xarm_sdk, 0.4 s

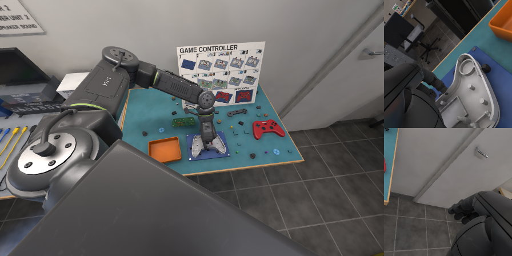R 350 -456 290, 0 0 -100, 100 0 0, 81, tips 13 -10 103, 18 89 104, 3 89 105, -11 90 102, -24 88 86. L 366 105 28, 3 -6 -100, 81 58 0, 41, tips 13 -3 104, 13 -75 105, 5 -38 53, -9 -36 47, -18 -35 43. Base. Head 29 59. Camera 112 31 570, 45 25 -85, 48 -88 0
right.set_servo_cartesian([350.0, -456.4, 289.9, -179.9, -0.2, 90.0])
right.set_gripper_position(850)
right.move_thumb(12.5, -10.3, 103.3)
right.move_index(17.8, 89.0, 104.3)
right.move_middle(3.3, 89.5, 105.3)
right.move_ring(-10.6, 89.9, 102.2)
right.move_little(-23.7, 87.8, 85.8)
left.set_servo_cartesian([365.7, 104.6, 27.8, -179.7, 3.8, 125.4])
left.set_gripper_position(428)
left.move_thumb(12.8, -2.9, 104.4)
left.move_index(13.1, -74.7, 105.3)
left.move_middle(5.0, -37.6, 52.8)
left.move_ring(-8.9, -35.9, 46.8)
left.move_little(-18.5, -35.1, 42.6)
base.move(0.0, 0.0, 0.0)
head.move(28.8, 58.6)

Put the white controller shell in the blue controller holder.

right.set_servo_cartesian([349.8, -456.4, 290.0, -179.9, -0.1, 90.0])
left.set_servo_cartesian([365.6, 104.5, 18.5, -179.7, 3.7, 125.5])
left.set_gripper_position(269)
left.move_thumb(14.5, -28.9, 101.7)
left.move_index(14.8, -49.3, 102.4)
left.move_middle(5.0, -37.1, 53.1)
left.move_ring(-9.1, -36.1, 46.6)
left.move_little(-18.0, -34.3, 43.3)
base.move(0.1, -0.1, 0.0)
